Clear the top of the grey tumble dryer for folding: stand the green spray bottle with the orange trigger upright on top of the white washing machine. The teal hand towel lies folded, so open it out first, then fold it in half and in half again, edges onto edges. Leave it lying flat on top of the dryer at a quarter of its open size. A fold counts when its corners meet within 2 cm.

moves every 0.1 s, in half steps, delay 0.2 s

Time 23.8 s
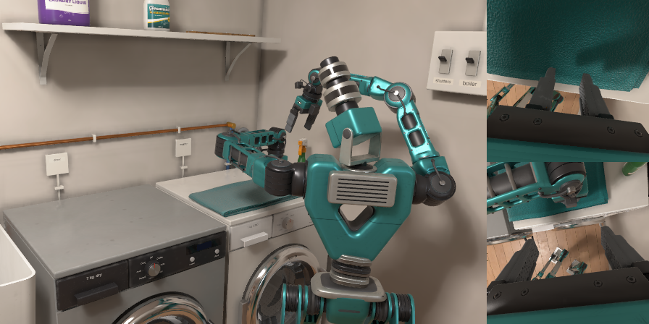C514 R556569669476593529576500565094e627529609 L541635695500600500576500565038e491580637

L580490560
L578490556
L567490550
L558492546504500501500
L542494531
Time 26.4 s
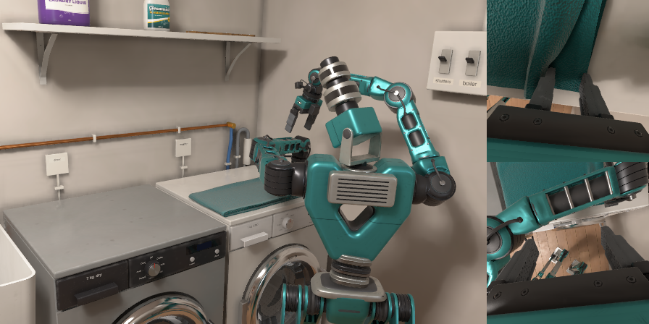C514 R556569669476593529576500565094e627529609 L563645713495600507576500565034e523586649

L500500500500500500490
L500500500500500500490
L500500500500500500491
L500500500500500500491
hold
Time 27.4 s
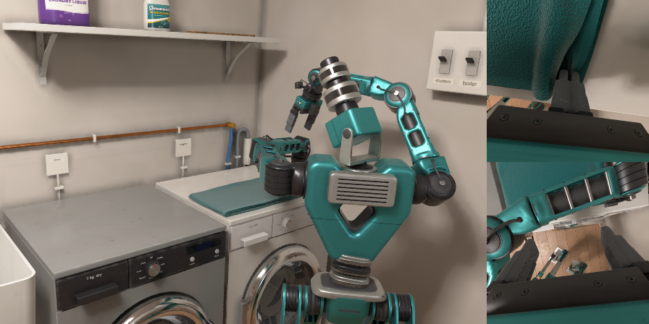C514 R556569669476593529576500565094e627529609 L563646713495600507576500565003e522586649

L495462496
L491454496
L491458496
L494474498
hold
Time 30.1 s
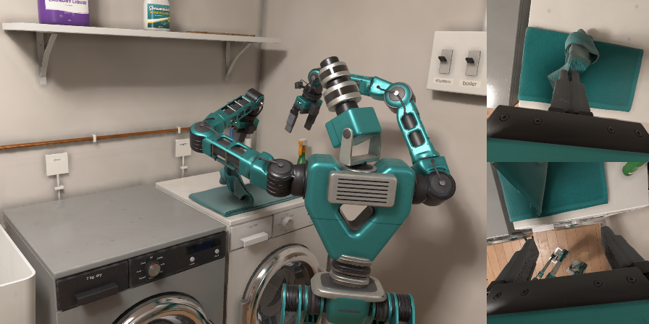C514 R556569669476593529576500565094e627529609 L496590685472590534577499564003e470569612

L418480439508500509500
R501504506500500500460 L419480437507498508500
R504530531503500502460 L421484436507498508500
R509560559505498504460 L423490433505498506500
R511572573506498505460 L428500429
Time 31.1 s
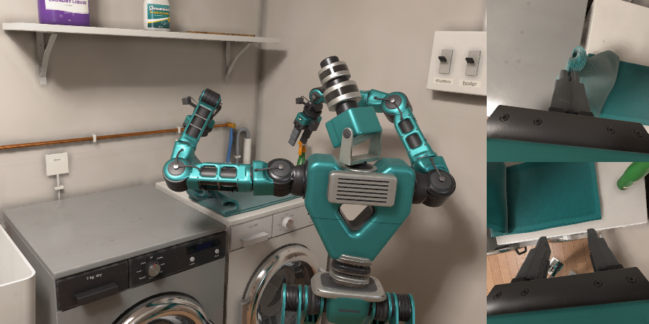C514 R558588688471590533575500566052e629540621 L454585647464583542575499567003e457592575

R511576566506498505500 L438518416495494496500e513514422
R511580556506500505500 L438516419495494496500e518500419
R514588538e511554528 L437516418497492498500e525492414
R515594526e515556526 L442516424498492499500e525484416
R514598518 L466508452e519488447
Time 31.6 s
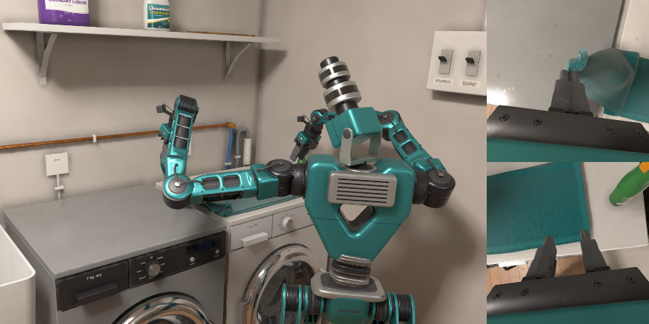C514 R561609706467587537574500567038e630556632 L437590625464586537571500570003e460597554

R515590514 L489502484
R511558508
hold
hold
R498498499 L500500500
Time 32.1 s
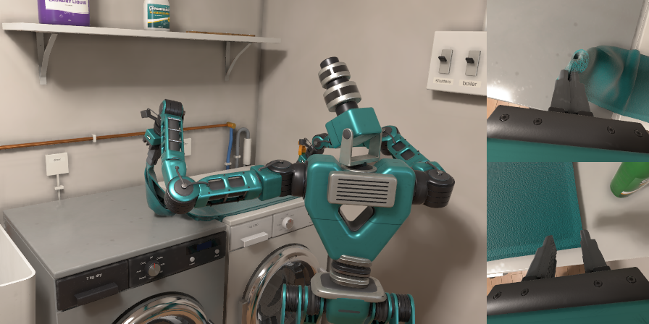C514 R565632711467587537575500567038e632569638 L429592614464586535569500572003e464594543

hold
R500500500
hold
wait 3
R490534500
R483564502e488552509
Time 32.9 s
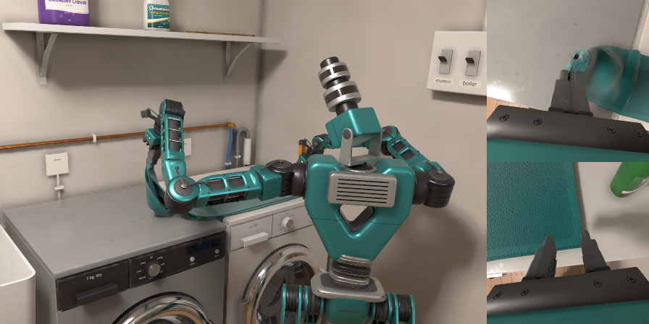C514 R565632711467587537575500567038e632569637 L429592614464586535569500573003e464594543

R486564502e491552508
R494544501
R498522499
hold
hold
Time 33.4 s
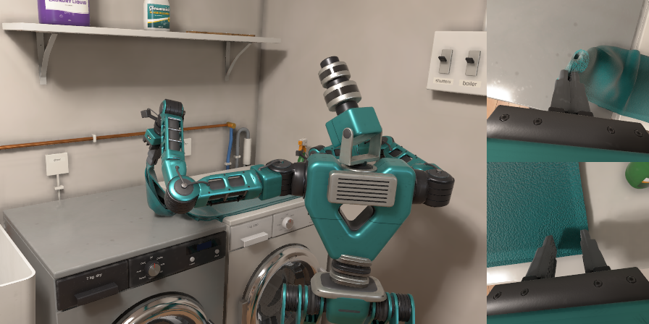C514 R562645711467587537575500567038e630578639 L429592614464586535569500573003e464594542

R500500500500500500462
R500500500
hold
hold
hold
hold
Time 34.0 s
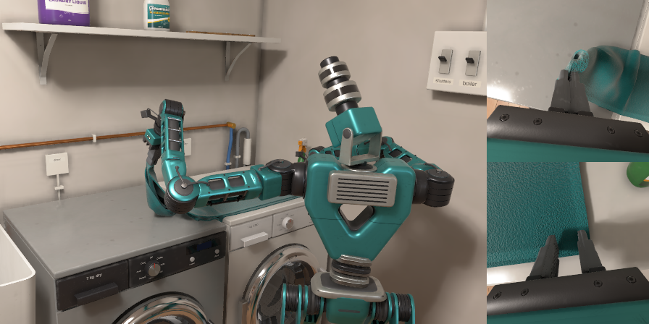C514 R562645711467587537575500567026e630579639 L429592614464586535569500573003e464594542

hold
hold
R500496500
R497480500
R496462499
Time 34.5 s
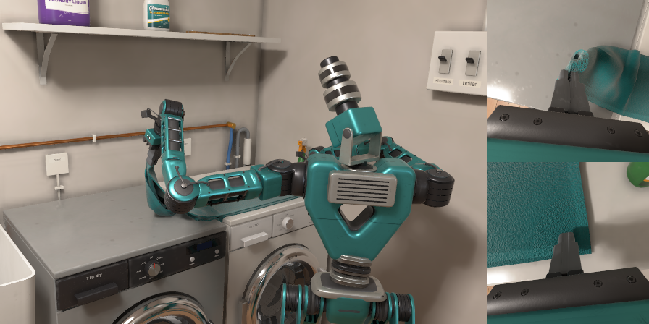C514 R562645711467587537575500567000e630579639 L429592614464586535569500573003e464594542

R494454498
R497458498
R498474499
hold
hold
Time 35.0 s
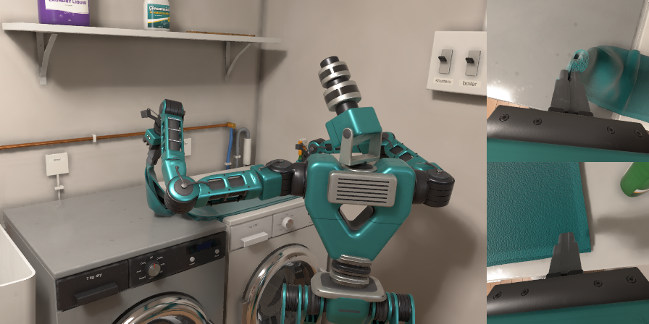C514 R561636711467587537575500567000e630574638 L429592614464586535569500573003e464594542

hold
R502510501500500500538
R502520501
R502524501
R503522500
R504522501
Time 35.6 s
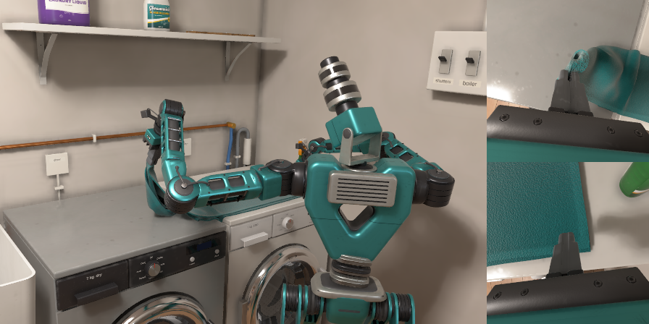C514 R562637711467587537575500567000e630575638 L429592614464586535569500573003e464594542

R504522501
R502526501
R500528500
R500518500
hold
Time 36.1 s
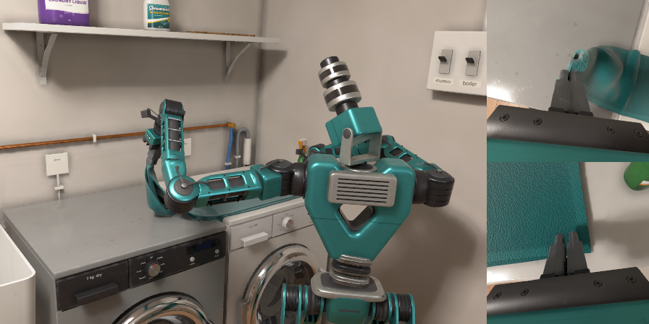C514 R562643711467587537575500567012e630578639 L429592614464586535569500573003e464594542

hold
R500500500500500500490
R500500500500500500490
R500500500500500500490
R500500500500500500490
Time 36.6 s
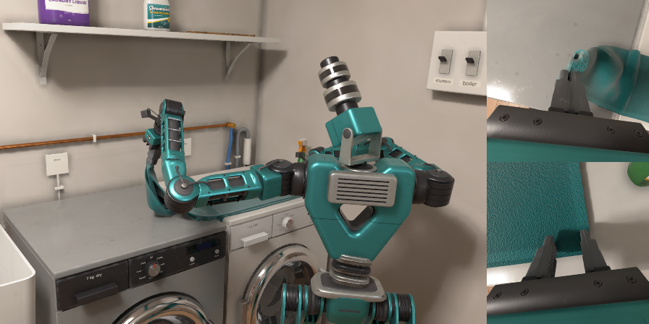C514 R562646711467587537575500567038e630579639 L429592614464586535569500573003e464594542

R500500500500500500490
R500500500500500500490
R500500500500500500491
R500500500500500500493
hold
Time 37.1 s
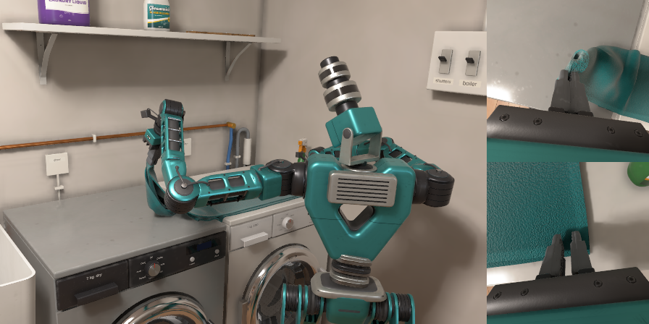C514 R562646711467587537575500567015e630579639 L429592614464586535569500573003e464594542

R500500500500500500495
hold
hold
R500498500
R498482499
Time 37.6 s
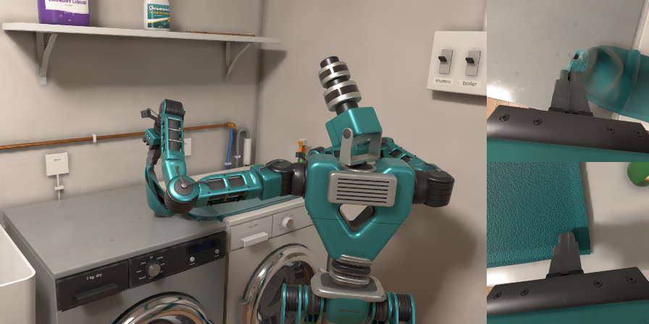C514 R562646711467587537575500567000e630579639 L429592614464586535569500573003e464594542

R496462499
R496454499
R496458499
R497474498
R498490499
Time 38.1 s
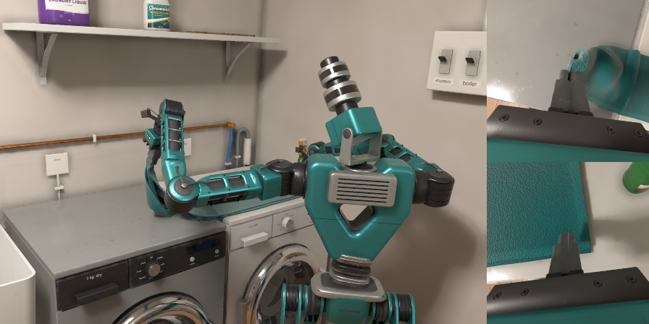C514 R562639711467587537575500567000e630576639 L429592614464586535569500573003e464594542

hold
hold
R502512501500500500538
R502524501
R503530500
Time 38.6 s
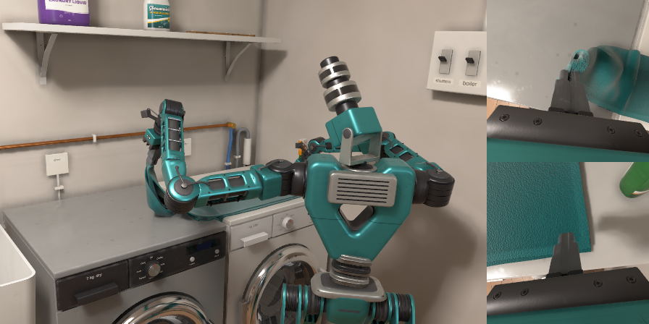C514 R561636711467587537575500567000e630574638 L429592614464586535569500573003e464594542

R504528501
R504528501
R503528502
R502516501
hold
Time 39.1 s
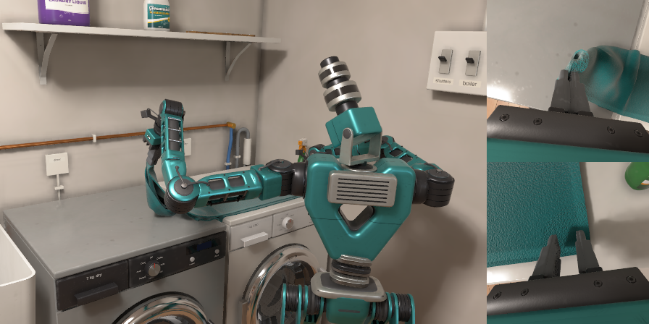C514 R562644711467587537575500567031e630578639 L429592614464586535569500573003e464594542

hold
R500502500
R500506500
R500508500
R500506500
R500506500
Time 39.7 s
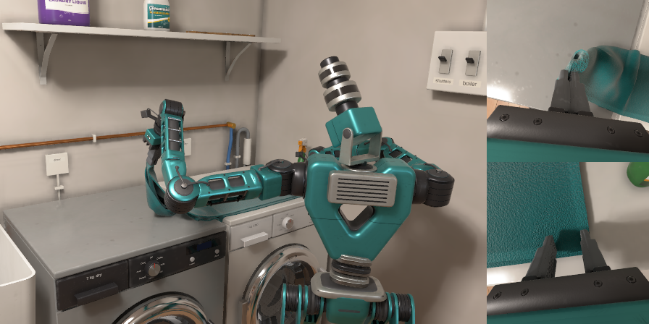C514 R562645711467587537575500567038e630580639 L429592614464586535569500573003e464594542

R500508500
R500508500
R500500500
hold
hold
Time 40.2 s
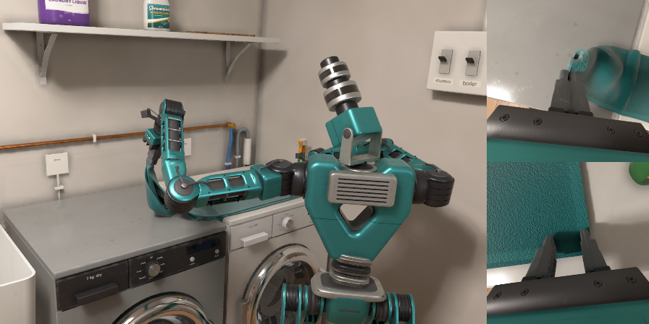C514 R562647711467587537575500566038e630581639 L429592614464586535569500573003e464594542

hold
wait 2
R499500502500498500500
R499498502500498500490
R499498502500500500490
R499500502500500500490
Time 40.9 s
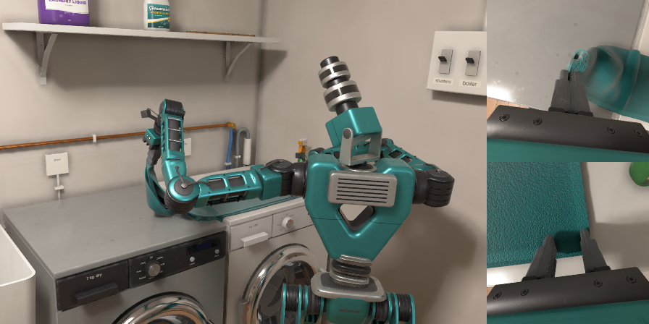C514 R562646711466587537574500567038e630581639 L429592614464586535569500573003e464594542

R500500503500500500490
R500500500500500500490
R500500500500500500491
R500500500500500500492
hold
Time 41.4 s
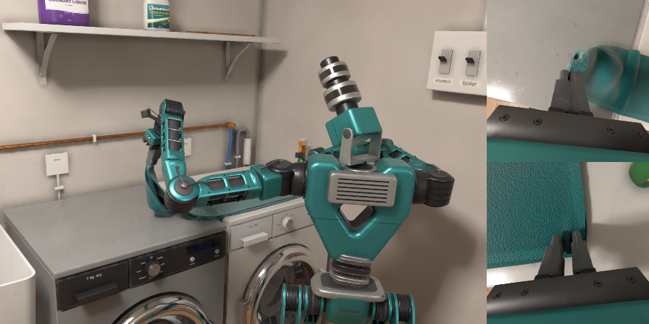C514 R562646712466587537574500567012e629581639 L429592614464586535569500573003e464594542

R500502500500500500495
hold
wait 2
R500498500
R498482499
R496462499
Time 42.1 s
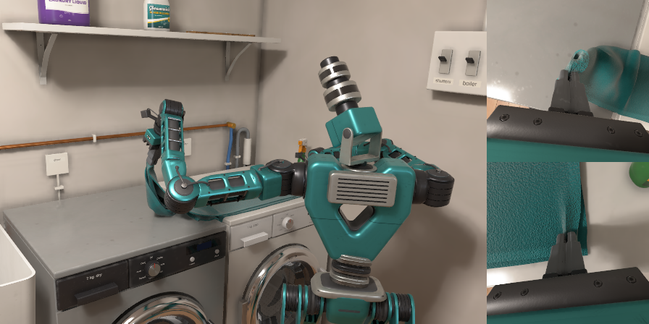C514 R562646712466587537574500567003e629581639 L429592614464586535569500573003e464594542

R496454499
R496456499
R498474499
R500492500
hold
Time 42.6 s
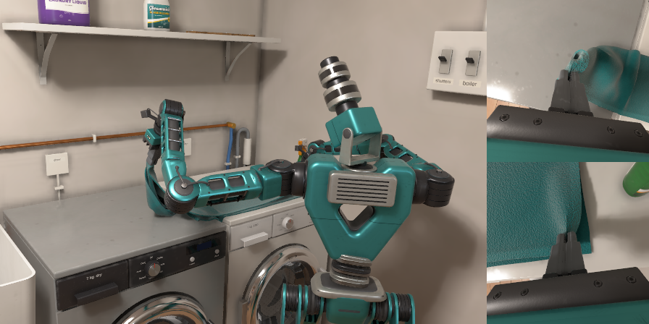C514 R561637711466587537574500567003e629576639 L429592614464586535569500573003e464594542

hold
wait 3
R500498500 L500498500
R500488500e500488500 L500490500e500490500
R500474500e500474500 L500476500e500476500
R500462500e500462500 L500462500e500462500
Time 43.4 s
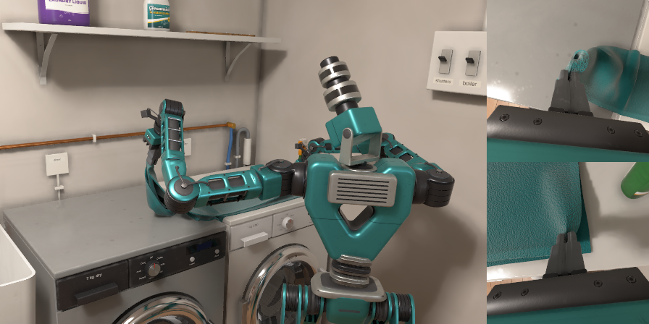C514 R561636711466587537574500567003e629576638 L429592614464586535569500573003e464594542

R502452501e500454500 L500452500e499454502
R502444501e501448498 L500442500e496448505
R500446500e501450498 L501446498e498452503
R500454500e500454500 L501454498e500454500
R500458500e500456500 L498458499e501456498
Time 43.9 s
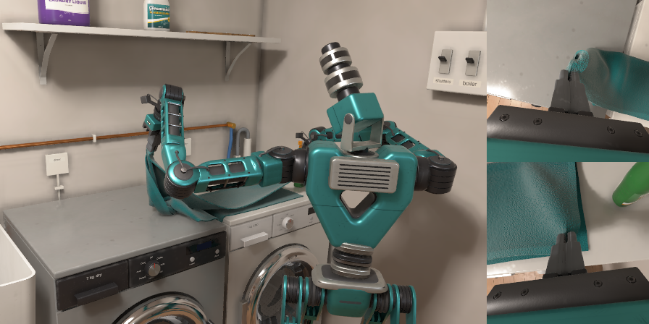C514 R561623711466587537574500567003e629565638 L429579614464587535569500572003e464584543

R500458500e500456500 L500456500e500456500
R500458500e500456500 L500456500e501456498
R500458500e500456500 L500458500e501456498
R500466500e500460500 L500466500e503460492
R500480500e500474500 L500480500e503472492
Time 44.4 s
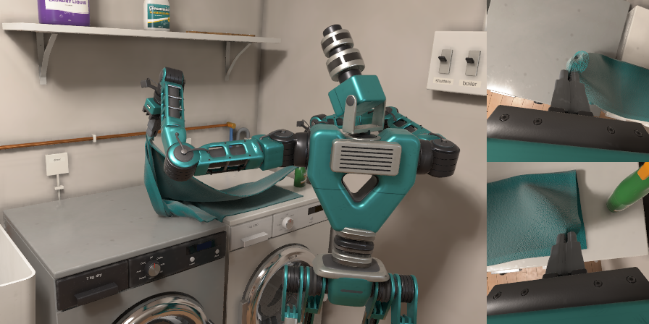C514 R561611711466587537574500567003e629552638 L429567614464587535569500573003e464571543

hold
hold
R500498500
hold
hold
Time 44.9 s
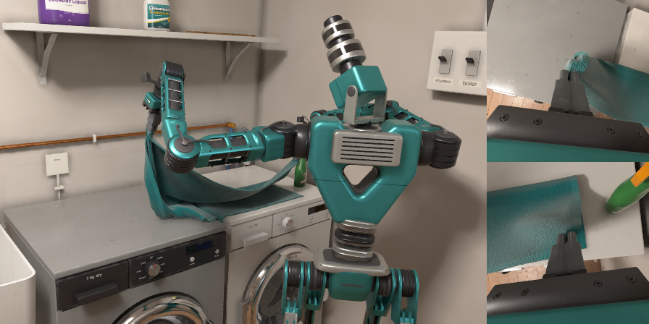C514 R561608711466587537574500567003e629547638 L429564614464587535569500573003e464565542

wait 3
R486452499510498510500 L469470482504494505500e504474488
R471406498522496521500 L439442465507490508500
R468386496525496524500 L429430455507488510500
R468390496525496524500 L429430457509486512500e513436480
R468390499525496524500 L431434461509486512500
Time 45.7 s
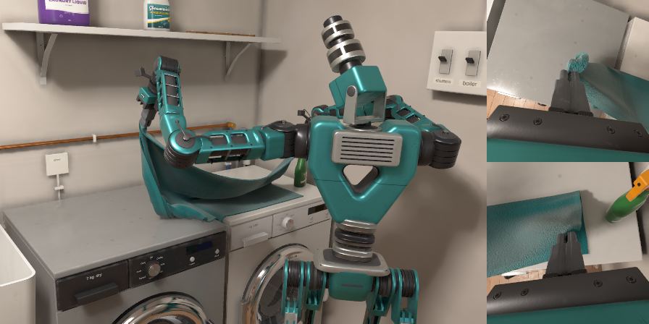C514 R558598711460581543573500568003e633540638 L423558610461585535566500575003e465561541

R470388497523496522500 L435434459508488513500
R470388500520496520500 L439442462506492512500
R469392502517496518500 L442450464507494510500
R473390502515496516500 L448454466507494510500
R473390502514496515500 L452456464506494512500
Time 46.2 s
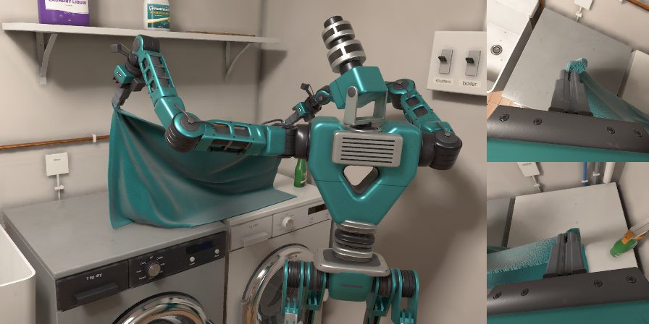C514 R549567711443560557570500571003e638527633 L404540599449578537559500581003e466550540

R473390502514496515500 L452456464506494512500
R473390502514498515500 L451456466507494510500
R473390502514498515500 L451456466507494510500
R476398502515498514500 L454460468504496511500
R488438503510498510500 L473476480502496507500
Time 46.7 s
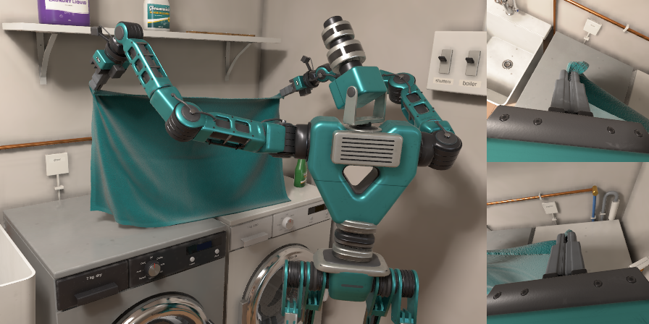C514 R542537711434543561568500573003e634523631 L391528590441571539555500583003e466543542

R498478503 L490490493
hold
L500500497
hold
hold
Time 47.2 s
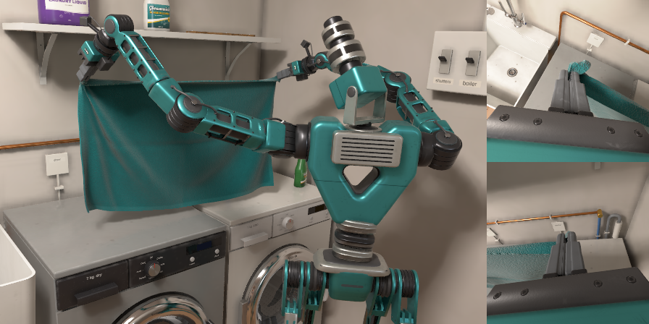C514 R538523711430534562566501575003e630522629 L384523586438567540554500584003e467538545

hold
hold
hold
hold
hold
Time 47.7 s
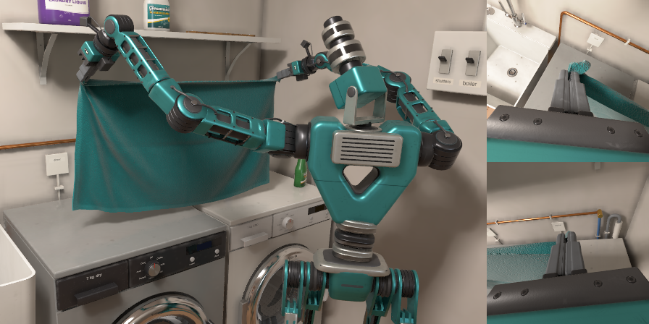C514 R538523711430534562566501575003e630522629 L384523586437567540554500584003e467539544

hold
hold
hold
hold
hold
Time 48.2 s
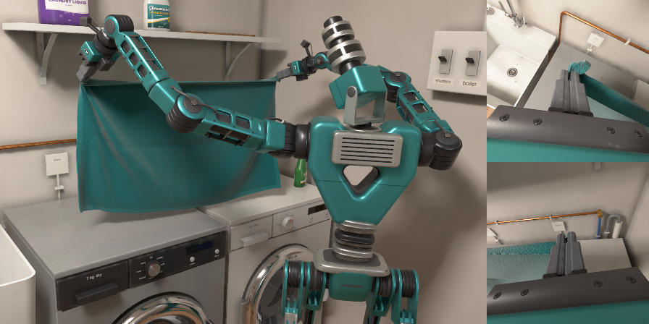C514 R538523711430534562566501575003e630522629 L384523586437567540554500584003e467539544

hold
hold
hold
hold
hold
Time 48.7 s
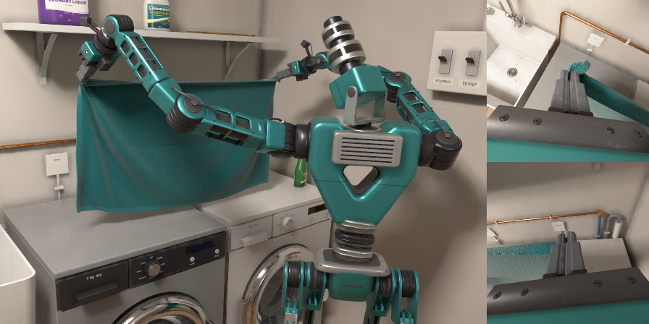C514 R538523711430534562566501575003e630522629 L384523586437567540554500584003e467539544

hold
hold
hold
hold
hold
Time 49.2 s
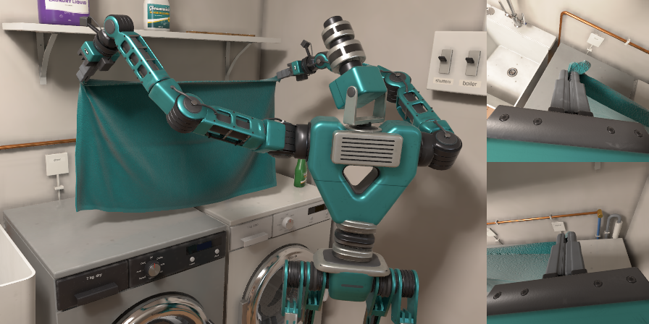C514 R538523711430534562566501575003e630522629 L384523586437567540554500584003e467539544

hold
hold
hold
hold
hold
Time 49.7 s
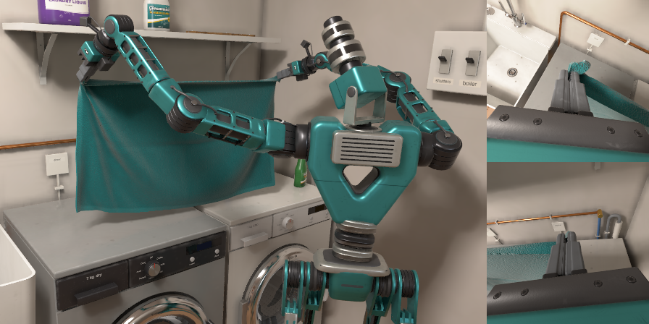C514 R538523711430534562566501575003e630522629 L384523586437567540554500584003e467539544

hold
hold
hold
hold
hold
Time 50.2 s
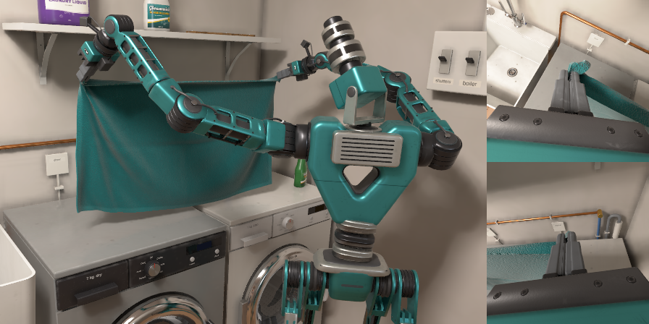C514 R538523711430534562566501575003e630522629 L384523586437567540554500584003e467539544

hold
hold
hold
hold
hold
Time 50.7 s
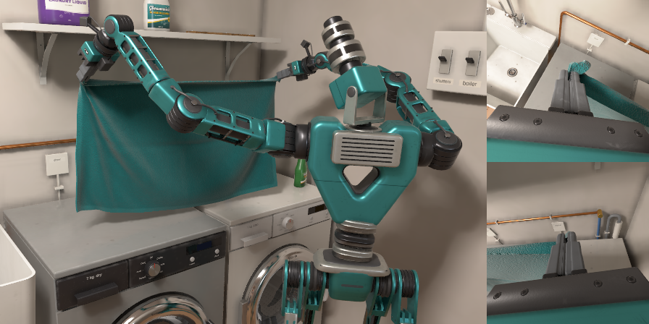C514 R538523711430534562566501575003e630522629 L384523586437567540554500584003e467539544

hold
hold
hold
hold
hold
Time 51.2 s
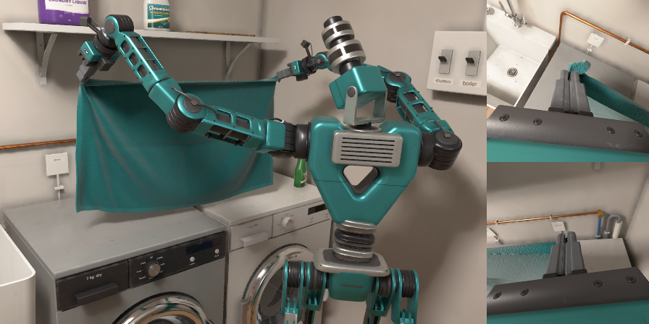C514 R538523711430534562566501575003e630522629 L384523586437567540554500584003e467539544

hold
hold
hold
hold
hold
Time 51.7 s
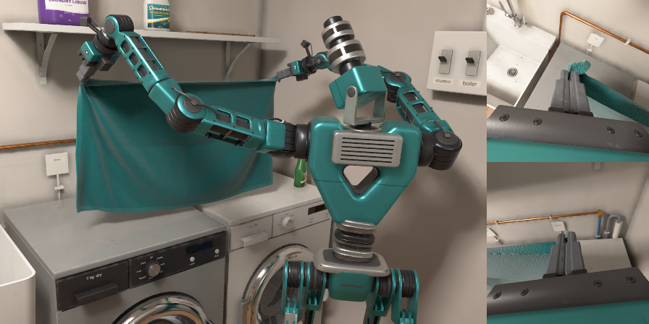C514 R538523711430534562566501575003e630522629 L384523586437567540554500584003e467539544

hold
hold
hold
hold
hold
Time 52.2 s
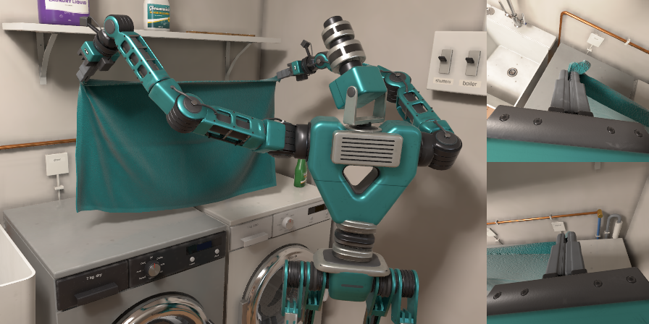C514 R538523711430534562566501575003e630522629 L384523586437567540554500584003e467539544

R489492522508500506500 L482490517502498504500
R472482541515498514500 L468480536504496505500
R464482548517498518500 L461480546502496504500
R490488523508500509500 L484486518
R523492482496502495500 L518490476498500499500
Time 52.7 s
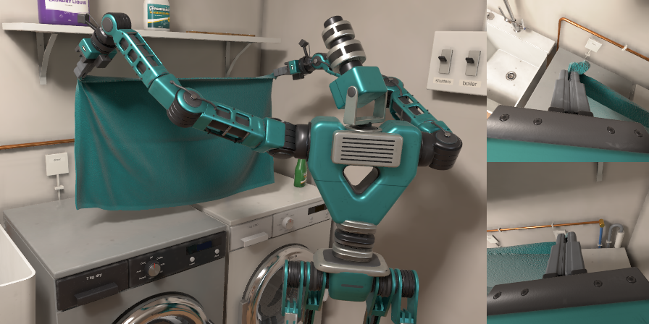C514 R533520716427525563565500576003e624527630 L380520591436565540553500585003e466536548

R547490457490504487500 L540488450496502495500
R550494453485506484500 L543490445495502494500
R548498456483504482500 L540496450493502492500e509502472
R546498455486504482500 L539496451494502491500
R547498453486504482500 L543494449496500492500
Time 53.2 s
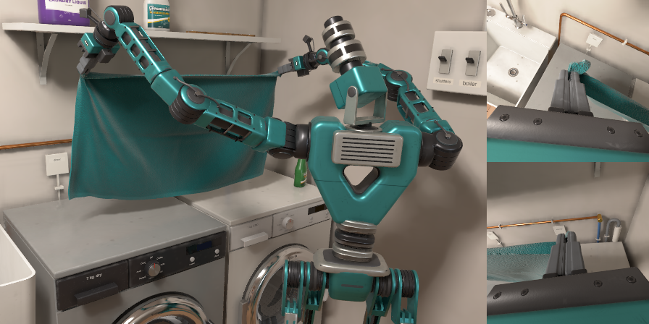C514 R539517709430533563567501574003e630521629 L386518584439569540555500584003e468533546

R549496451485504484500 L544492448495500494500
R567508430478506476500e553450462 L563504422493502492500e531506441
R604528388465508464500e580436443 L600524380493504490500e550536403
R620528370461510461500 L612528364496502492500
R582494414476506475500 L574496411500498500500
